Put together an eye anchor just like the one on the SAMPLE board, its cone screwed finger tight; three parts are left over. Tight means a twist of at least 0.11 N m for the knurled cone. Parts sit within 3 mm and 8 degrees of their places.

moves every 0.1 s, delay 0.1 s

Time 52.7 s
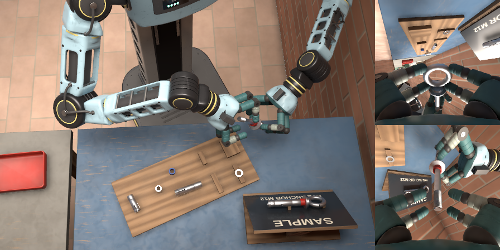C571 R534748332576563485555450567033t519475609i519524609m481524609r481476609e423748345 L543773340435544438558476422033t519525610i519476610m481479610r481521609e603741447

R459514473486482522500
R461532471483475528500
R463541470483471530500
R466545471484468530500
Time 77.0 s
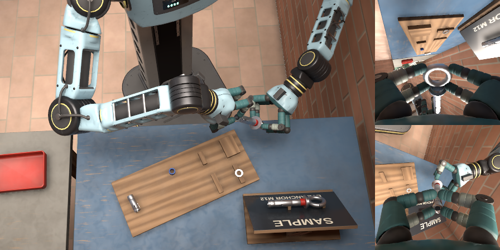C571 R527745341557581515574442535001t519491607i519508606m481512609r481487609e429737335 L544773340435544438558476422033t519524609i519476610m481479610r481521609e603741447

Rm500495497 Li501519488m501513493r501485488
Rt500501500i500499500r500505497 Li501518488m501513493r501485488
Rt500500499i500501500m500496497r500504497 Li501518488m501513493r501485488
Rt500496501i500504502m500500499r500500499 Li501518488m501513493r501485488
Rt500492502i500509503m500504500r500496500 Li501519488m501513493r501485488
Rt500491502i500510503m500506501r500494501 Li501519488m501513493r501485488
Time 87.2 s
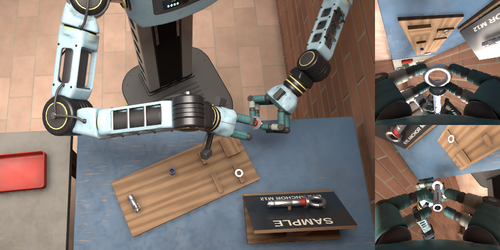C571 R528746332554582517416552517021t519481609i519518609m481518609r481482609e429730332 L543772340435544438558476422033t519524609i519476610m481479610r481521609e603741447

R508493504459440487500 Li501519488m502513493r501485489
R507494506460440488500 Li501519488m502513493r501485489
R506494508460440488500 Li501519487m502513492r501485488
R505495509460439488500 Li502519487m502513492r501485488
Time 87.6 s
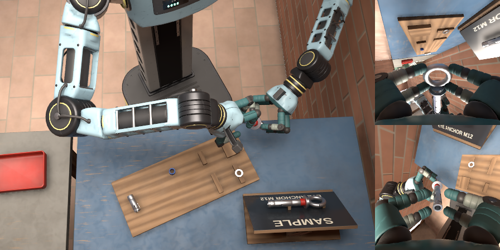C571 R531744333554582516440552439021t519481609i519518609m481518609r481482609e431728331 L543772340435544438558476422033t519524609i519476610m481479610r481521609e603741447

R503496511460439488500 Li502519487m502513492r501485488
R501497512460439488500 Li502519487m502513492r501485488
R499498513460440488500 Li502519487m502513492r501485488
R497499512460440488500 Li502519487m502513492r501485488
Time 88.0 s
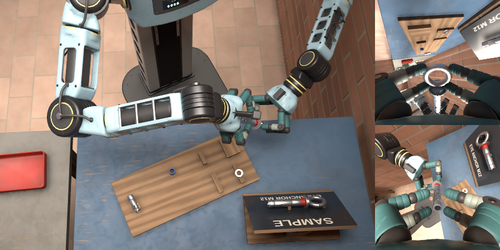C571 R533743336555582516504516401021t519481609i519518609m481518609r481482609e432726330 L543772340435544438558476422033t519524609i519476610m481479610r481521609e603741447

R495501512460440488500 Li502519487m502513492r501485488
R493503510460439488500 Li502519487m502513492r501485488
R492505509460439489500 Li502519487m502513492r501485488
R493506507467450491500 Li502519487m502513492r501485488
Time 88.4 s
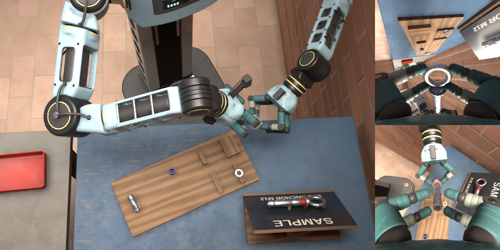C571 R531743340555582516565470430021t519481609i519518609m481518609r481482609e429726330 L543772340435544438558476422033t519524609i519476610m481479610r481521609e603741447

R496504505479469494500 Li502519487m502513492r501485488
R498502503491486497500 Li502519487m502513492r501485488
Li502519487m502513492r501485488
Li502519487m502513492r501485488
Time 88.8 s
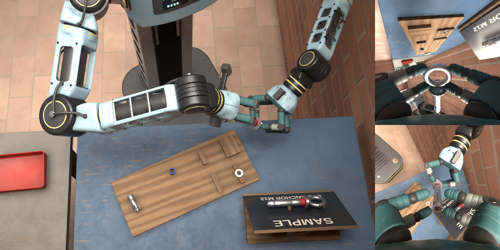C571 R530744341555582516581452467021t519481609i519518609m481518609r481482609e428725331 L543772340435544438558476422033t519524609i519476610m481479610r481521609e603741447

Li502519487m502513492r501485488
Rt500505500i500495499m500496500r500505500 Li502519487m502513492r501485488
R500501500500500501500i500495499 Li502519487m502513492r501485488
Ri500495500m500495500 Li502519487m502513492r501485488
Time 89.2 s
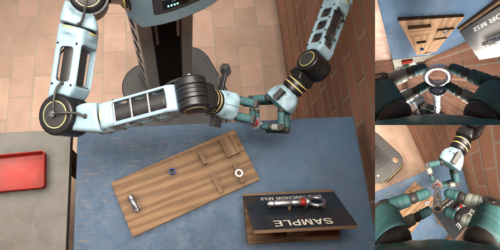C571 R530744341555582516581452467015t519484609i519516609m481516609r481485609e428725330 L543772340435544438558476422033t519524609i519476610m481479610r481521609e603741447

Rt500505500i500495500m500496500r500505500 Li502519487m502513492r502485488
R499501501t500504500m500496500 Li502519487m502513492r502485488
Rt500501499i500499499m500499499r500502499 Li502519487m502513492r502485488
R500501501502503500500t500500499i500498498m500497498r500503498 Li502519487m502513492r502485488
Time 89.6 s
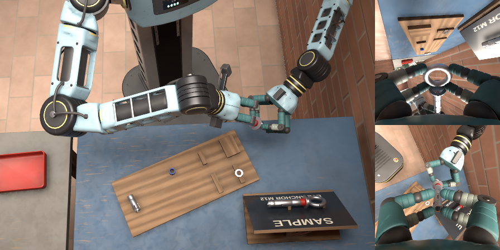C571 R530744341554582516582453467006t519489609i519511609m481513609r481488609e428725330 L543773340435544438558476422033t519524609i519476610m481479610r481521609e603741447

R503499499513519503500t500500498m500497497r500503497 Li502519487m502513492r502485488
R505498497525538507500t500503499i500495498m500494497r500506497 Li502519488m502513493r502485488
R507497494535553510500t500503499i500495498m500493497r500507497 Li502519488m502513493r502485488
R507498493539559511500t500503499m500493496r500507496 Li502519488m502513493r502485488
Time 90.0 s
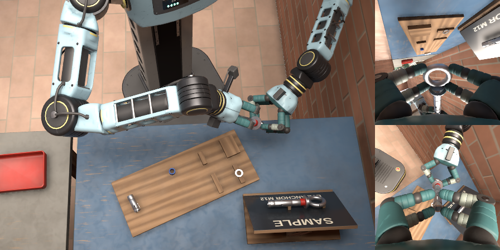C571 R531744340554582516567469433001t519490607i519508607m481513609r481488609e430726330 L543773340435544438558476422033t519525609i519476610m481479610r481521609e603741447

R505499491540560511500t500502499i500497498m500492495r500508495 Li502519488m502513493r502485488
R503501490540560511500t500502499 Li502519488m502513493r502485488
R501502489540560512500m500492495 Li502519488m502513493r502485488
R500503490540561512500t500501500m500493496r500507496 Li502519488m502513493r502485488
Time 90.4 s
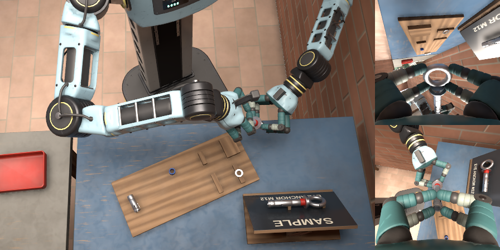C571 R533743336555582517508515401000t519492606i519506605m481513609r481488609e432727330 L543773340435544438558476422033t519524609i519476610m481479610r481521609e603741447

R498504490540561512500t500499501i500502501m500495497r500505497e500508503 Li502519488m502513493r502485488
R496506492539561511500t500498503i500504504m500497500r500503500 Li502519488m502513493r502485488
R494507493539561511500m500496500 Li502519488m502513493r502485488
R492508495539560512500 Li502519488m502513493r502485488
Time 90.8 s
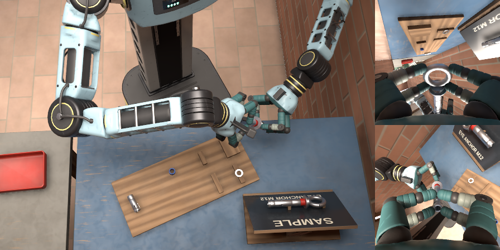C571 R532745333555582516443551436002t519491609i519509608m481513610r481488609e431729331 L544773340435544438558476422033t519525609i519476610m481479610r481521609e603741447

R491508497540560512500m500495499r500504499 Li502519488m502513493r502485488
R490508499540560512500r500505499 Li502519488m502513493r502485488
R490508502540561512500m500495498 Li502519488m502513493r502485488
R490507504540561512500 Li502519488m502513493r502485488
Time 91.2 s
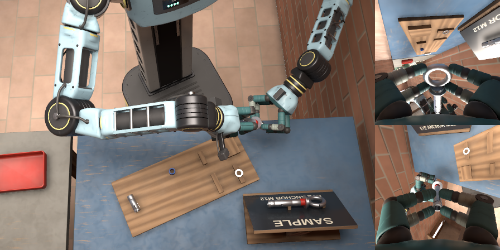C571 R529747332555582516417553513003t519490609i519510609m481512611r481488611e428731333 L544773340435544438558476422033t519525609i519476610m481479610r481521609e603741447

R491507506540561512500m500494498r500506498 Li502519488m502513493r502485488
R492506508540560512500m500494497r500506497 Li502519488m502513493r502485488
R493505510540560512500m500493497r500507497 Li502519488m502513493r502485488
R495504512540560512500m500493496r500507496 Li502519488m502513493r502485488
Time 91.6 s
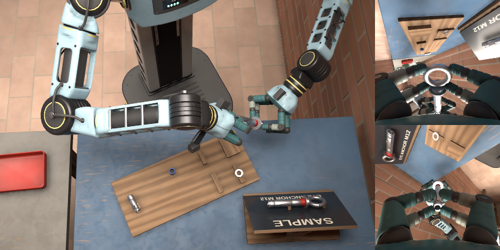C571 R526748334555582516447520582003t519490609i519510609m481512611r481488611e426733334 L544773340435544438558476422033t519525609i519476610m481479610r481521609e603741447

R497502513540560512500m500492496 Li502519488m502513493r502485488
R499501513540560512500m500492495r500508495 Li502519488m502513493r502485488
R501499513540560512500 Li502519488m502513493r502485488
R503499513540560512500m500491495r500508494 Li502519488m502513493r502485488
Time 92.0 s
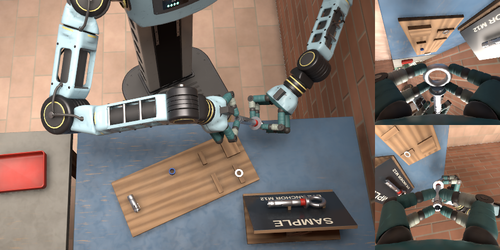C571 R525748337555582515513474596003t519490609i519510609m481512611r481488611e425735335 L544773340435544438558476422033t519525609i519476610m481479610r481521609e603741447

R505497512540560512500r500509494e514510502 Li502519488m502513493r502485488
R506497510538557512500m500491494r500509493 Li502519488m502513493r502485488
R505498507528541508500m500490494r500510493 Li502519488m502513493r502485488
R503500504516522505500 Li502519488m502513493r502485488
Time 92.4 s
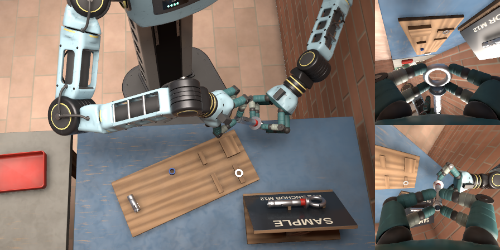C571 R527747340554582515567446550003t519490609i519510609m481512610r481488611e430738336 L544773340435544438558476422033t519525609i519476610m481479610r481521609e603741447

Rm500490493r500510492 Li502519488m502513493r502485488
R500501502r500511492 Li502519488m502513493r502485488
R500501502500500500500m500489493r500511491 Li502519488m502513493r502485488
Rm500489493r500512491 Li502519488m502513493r502485488
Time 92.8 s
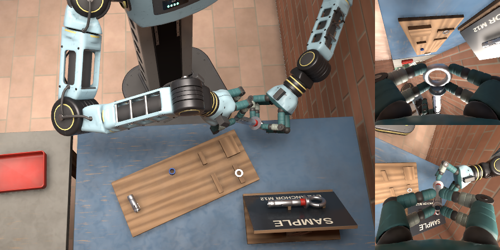C571 R527746341554582516572445542003t519490609i519510609m481512610r481488611e430738336 L544773340435544438558476422033t519525609i519476610m481479610r481521609e603741447

Rm500489492 Li502519488m502513493r502485488
R500502501m500488492r500512490 Li502519488m502513493r502485488
Rt500491500i500509500m500497493r500504491 Li502519488m502513493r502485488
Rm500498493r500503491 Li502519488m502513493r502485488
Rm500500494r500502492 Li502519488m502513493r502485488
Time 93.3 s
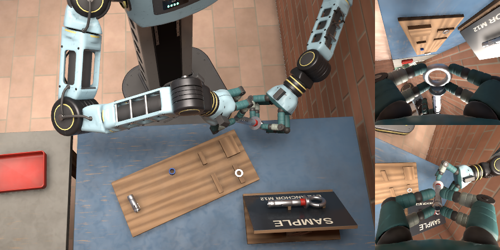C571 R527747341554582516572445542014t519484609i519515609m481512607r481487608e430738336 L543772340435544438558476422033t519524609i519476610m481479610r481521609e603741447

Rm500500496r500501494 Li502519488m502513493r502485488
Rm500501498r500500497 Li502519488m502513493r502485488
Rm500503501r500497502 Li502519488m502513493r502485488
R497501500493489498500m500505505r500494506 Li502519488m502513493r502485488
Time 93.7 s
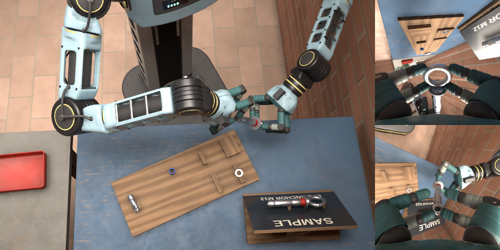C571 R527747341554582516572445543021t519482609i519519609m481513604r481487603e430738336 L543772340435544438558476422033t519524609i519476610m481479610r481521609e603741447

R495502497481471494500m500505505 Li502519488m502513493r502485488
R493503495469454491500r500496504 Li502519488m502513493r502485488
R493504492463444489500 Li502519488m502513493r502485488
R495504491460440488500 Lt500489496i502519488m502513493r502485488
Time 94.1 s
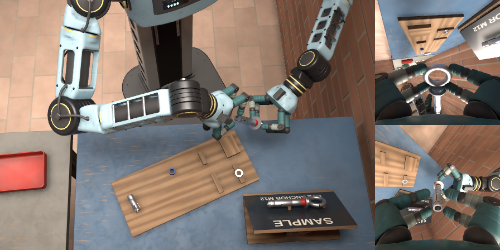C571 R526747339555582516541457581021t519481609i519519609m481518609r481482608e427737335 L543772340435544438558476422033t519524609i519476610m481479610r481521609e603741447

R497503490460439488500 Li502519488m502513493r502485488
R499502490460439488500 Li502519488m502513493r502485488
R501501490460440488500 Li502519488m502513493r502485488
R503500490460440488500 Lt500489495i502519488m502513493r502485488
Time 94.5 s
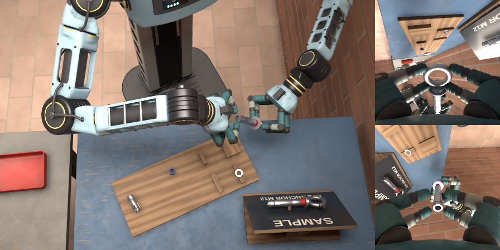C571 R525748335555582516472499596021t519481609i519519609m481518609r481482609e425734335 L543772340435544438558476422033t519525610i519476610m481479610r481521609e603741447

R505498491459440488500 Li502519488m502513493r502485488
R507496493459440488500 Li502519488m502513493r502485488
R508496495459440488500 Li502519488m502513493r502485488
R509495497459440488500 Li502519488m502513493r502485488
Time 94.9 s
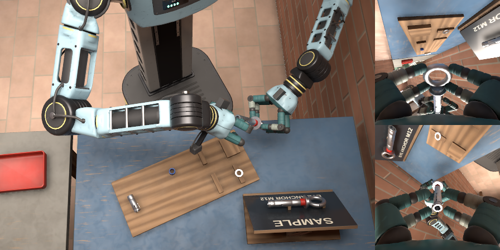C571 R528747332555582516420546538021t519481609i519519609m481518609r481482609e427732333 L543772340435544438558476422033t519525610i519476610m481479610r481521609e603741447

R509494499460440488500 Li502519488m502513493r502485488
R509494501460440488500 Li502519488m502513493r502485488
R508494503460440488500 Li502519488m502513493r502485488
R507494506460440488500 Li502519488m502513493r502485488
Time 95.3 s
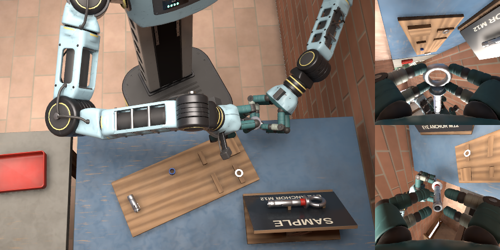C571 R531745332555582516429556457021t519481609i519519609m481518609r481482609e430729331 L543772340435544438558476422033t519525610i519476610m481479610r481521609e603741447

R506494508460440488500 Li502519488m502513493r502485488
R505494510460440488500 Li502519488m502513493r502485488
R503496511460439488500 Li502519488m502513493r502485488
R501497512460439488500 Li502519488m502513493r502485488
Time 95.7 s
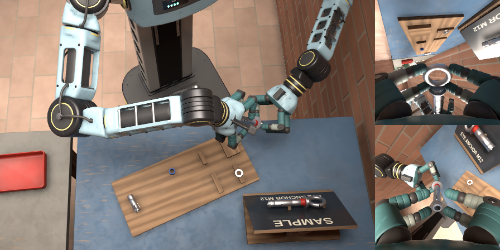C571 R533743335555582516477533408021t519481609i519519609m481518609r481482609e432727331 L543772340435544438558476422033t519525610i519476610m481479610r481521609e603741447

R499498512460439488500 Li502519488m502513493r502485488
R497499512460440488500 Li502519488m502513493r502485488
R495501512460440488500 Li502519488m502513493r502485488
R493503511460440488500 Li502519488m502513493r502485488
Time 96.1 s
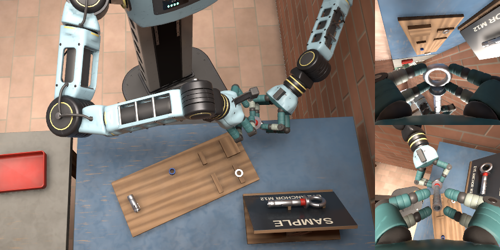C571 R532743338555582516545487412021t519481609i519519609m481518609r481482609e431726330 L543772340435544438558476422033t519525610i519476610m481479610r481521609e603741447

R493506509460440488500 Li502519488m502513493r502485488
R494506507467450491500 Li502519488m502513493r502485488
R496504504479468494500 Li502519488m502513493r502485488
Li502519488m502513493r502485488
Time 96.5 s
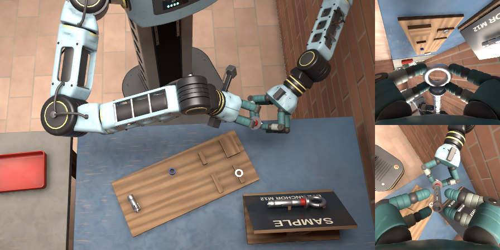C571 R530745341555582516580453462021t519481609i519519609m481518609r481482609e428726331 L543772340435544438558476422033t519525610i519476610m481479610r481521609e603741447

Li502519488m502513493r502485488
Li502519488m502512493r502485488
Li502519488m502512493r502485488
Rt500505500i500495500m500495500r500505500 Li502519488m502513493r502485488
R499501502 Li502519488m502513493r502485488
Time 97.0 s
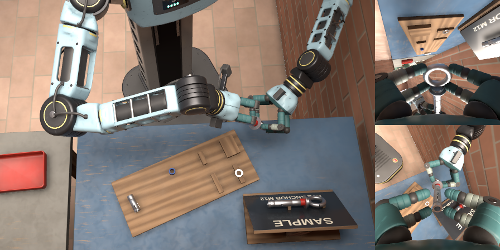C571 R530745341555582516581452466020t519482609i519518609m481518609r481483609e428726331 L543772340435544438558476422033t519525610i519476610m481479610r481521609e603741447

Rt500505500i500495500m500495500 Li502519488m502513493r502485488
Rt500505500i500495500m500495500r500505500 Li502519488m502512493r502485488
R499500501t500501499i500499499m500499499r500501499 Li502519488m502512493r502485488
Rt500501498i500497497m500497497r500503498 Li502519488m502512493r502485488
R500500501502503501500t500500498m500497497 Li502519488m502513493r502485488
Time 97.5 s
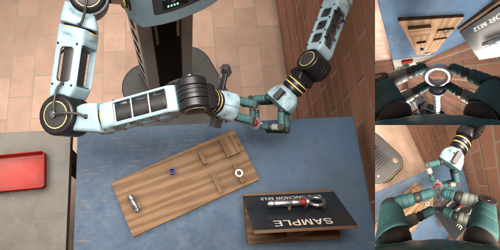C571 R530745341555582516581452466008t519488608i519512608m481513609r481487608e428726331 L543773340435544438558476422033t519525610i519476610m481479610r481521609e603741447

R502499499512519504500t500502499i500496498m500495498r500504498 Li502519488m502513493r502485488
R505498497525538508500t500503500m500495498r500505498 Li502519488m502512493r502485488
R507497494534553510500t500503499i500497499m500494497 Li502519488m502512493r502485488
R507498493539559511500i500498499r500506497 Li502519488m502512493r502485488
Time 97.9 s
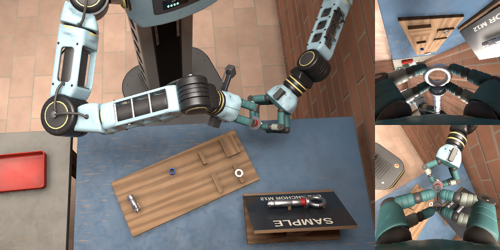C571 R531744340554582516572464440003t519490607i519509606m481512609r481487609e430726330 L543773340435544438558476422033t519525610i519476610m481479610r481521609e603741447

R505499491540560511500i500498499m500493496r500507496 Li502519488m502512493r502485488
R503500490540560511500t500501499i500498498m500492495 Li502519488m502512493r502485488
R501502489540561511500t500501499i500497499r500508495 Li502519488m502512493r502485488
R500503490539561512500i500498499r500507495 Li502519488m502512493r502485488
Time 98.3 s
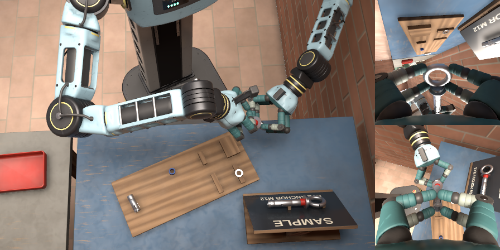C571 R533743337554582516516509402000t519492606i519507605m481512609r481488609e432727330 L543772340435544438558476422033t519525610i519476610m481479610r481521609e603741447

R497505491539561512500i500499500r500507496e500508503 Li502519488m502512493r502485488
R496506492539560511500t500500501m500493495 Li502519488m502512493r502485488
R494507493540561511500i500501500 Li502519488m502512493r502485488
R492507494540561511500r500506496 Li502519488m502512493r502485488
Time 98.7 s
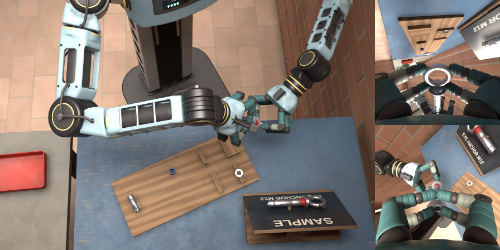C571 R532745334555582516449548428000t519492606i519506605m481513609r481488608e431729331 L543773340435544438558476422033t519525610i519476610m481479610r481521609e603741447

R491507496540561512500i500501501m500493496 Li502519488m502512493r502485488
R490508499540560512500m500494496r500506497 Li502519488m502512493r502485488
R490507502540560512500t500499500 Li502519488m502512493r502485488
R490507504540560512500r500505497 Li502519488m502512493r502485488
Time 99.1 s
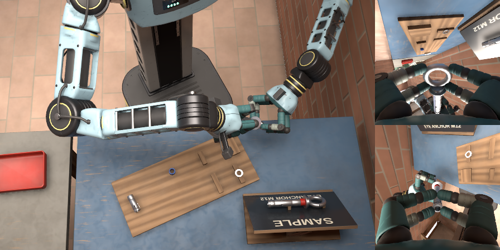C571 R529747332555582516417555504000t519492607i519507606m481512609r481488609e429731333 L543773340435544438558476422033t519525610i519476610m481479610r481521609e603741447

R491506506540561512500i500501500m500495497 Li502519488m502512493r502485488
R491505508540561512500 Li502519488m502512493r502485488
R493504510540560512500i500500499m500494496r500506496 Li502519488m502512493r502485488
R494503512540560512500t500501499i500499499m500493496 Li502519488m502512493r502485488
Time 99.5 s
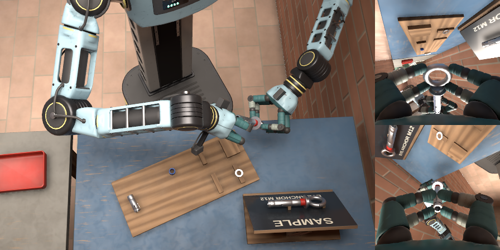C571 R526749334555582516447520583001t519491607i519508606m481512609r481487609e426734334 L543772340435544438558476422033t519525610i519476610m481479610r481521609e603741447

R497501512540560512500i500498499r500507495 Li502519488m502512493r502485488
R499500512540560512500 Li502519488m502512493r502485488
R501498512540560512500e507510504 Li502519488m502512493r502485488
R502497512540560512500 Li502519488m502512493r502485488
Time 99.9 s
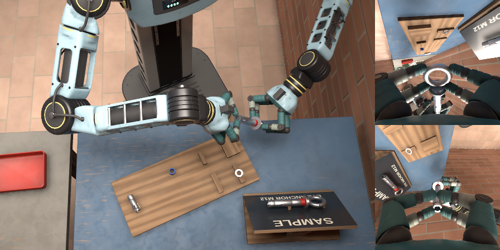C571 R525749337555582516504479598000t519492606i519507605m481512609r481487609e426736335 L543773340435544438558476422033t519525610i519476610m481479610r481521609e603741447

R504496511540561512500 Li502519488m502512493r502485488
R505496509538557511500r500507496 Li502519487m502512493r502485487
R504497506528541508500 Li502519487m502512493r502485487
R502499504515522504500i500500501 Li502519488m502512493r502485488
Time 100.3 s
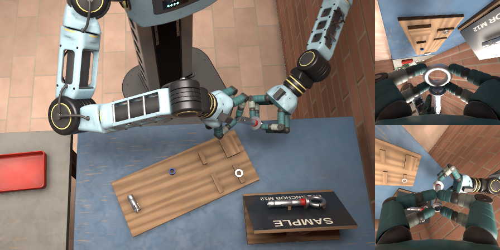C571 R527747340555582515564447556000t519492606i519506605m481512609r481487609e430739336 L543773340435544438558476422033t519525610i519476610m481479610r481521609e603741447

Li502519488m502512493r502485488
R500501502501502500500 Li502519488m502512493r502485488
Rm500494496r500506496 Li502519487m502512493r502485487
R500501501t500500501 Li502519487m502512493r502485487
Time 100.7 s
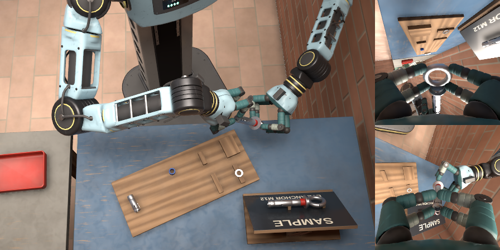C571 R527747341555582515571444542000t519491606i519507606m481512609r481487609e430739336 L543773340435544438558476422033t519525610i519476610m481479610r481521609e603741447

Li502519488m502512493r502485488
Rt500499500i500501500m500495496r500505496 Li502519488m502512493r502485488
Rt500496501i500506501m500499498r500501498 Li502519488m502512493r502485488
Rt500492502i500510503m500504500r500496500 Li502519487m502512493r502485487
Rt500491503i500511503m500506501r500494501 Li502519487m502512493r502485487
Rt500494501m500507501r500494501 Li502519487m502512493r502485487
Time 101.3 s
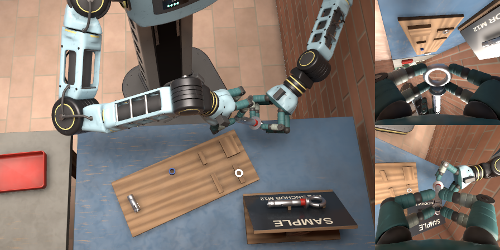C571 R527747341555582515571444543010t519486608i519513608m481513608r481486608e430739336 L543772340435544438558476422033t519525610i519476610m481479610r481521609e603741447

Li502519488m502512493r502485487
Rt500499500m500502500 Li502519488m502512493r502485487
Li502519488m502512493r502485487
R498501500493490498500 Li502519487m502512493r502485487
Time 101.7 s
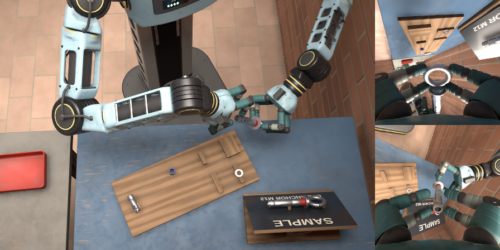C571 R527747341555582515571444543020t519482609i519518609m481519609r481481609e430739336 L543772340435544438558476422033t519525610i519476610m481479610r481521609e603741447

R495502497481471495500 Li502519487m502512493r502485487
R493503494470454491500 Li502519488m502512493r502485487
R493503492463444489500 Li502519488m502512493r502485487
R495504491460441488500 Li502519488m502512493r502485487
